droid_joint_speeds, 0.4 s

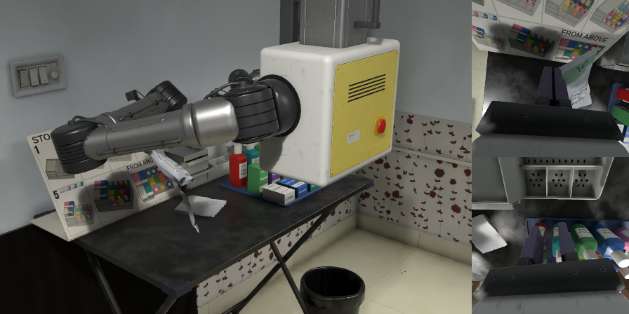R joints 74 53 -82 104 70 -78 40, 553 -281 917, 23 3 -97, 19 -98 2, 26. L joints 74 35 -80 121 42 -92 81, 522 108 981, 60 0 -80, 1 -100 0, 2. Torso joints 312. Base. Camera -679 1087 1467, 63 -71 -33, -75 -66 -1

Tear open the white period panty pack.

[-0.10, -0.36, 0.07, -0.80, -0.28, 0.42, -0.12, 0.73, -0.10, 0.21, 0.11, 0.06, 0.65, -0.08, -0.13, 0.96, 0.000, 0.000, 0.000, 0.000]
